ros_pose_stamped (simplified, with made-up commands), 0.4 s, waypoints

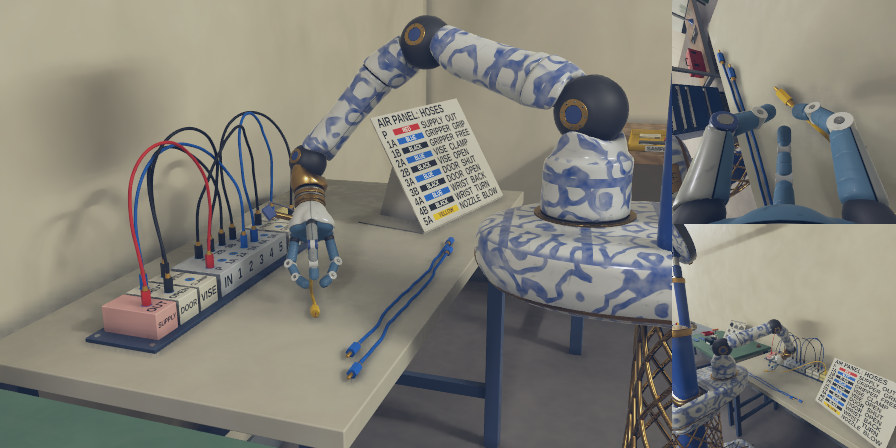R 521 24 53, -23 67 -71, 22 -67 -71, 23, tips 0 -19 147, 17 10 147, -17 10 147. Base. Camera 110 1279 530, 27 -92 -27, -96 -27 -3
pose: {position: {x: 0.5208, y: 0.0236, z: 0.0526}, orientation: {x: -0.911, y: -0.150, z: 0.065, w: 0.378}}
gripper: {position: 0.0230}
thumb: {thumb_x: 0.0000, thumb_y: -0.0194, thumb_z: 0.1465}
index: {index_x: 0.0170, index_y: 0.0096, index_z: 0.1469}
middle: {middle_x: -0.0168, middle_y: 0.0100, middle_z: 0.1468}
base: {forward: 0.0000, left: 0.0000, turn_left: 0.000}

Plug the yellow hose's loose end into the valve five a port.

pose: {position: {x: 0.5098, y: 0.0583, z: 0.0348}, orientation: {x: -0.912, y: -0.150, z: 0.065, w: 0.377}}
thumb: {thumb_x: 0.0000, thumb_y: -0.0195, thumb_z: 0.1465}
index: {index_x: 0.0171, index_y: 0.0097, index_z: 0.1469}
middle: {middle_x: -0.0167, middle_y: 0.0098, middle_z: 0.1469}
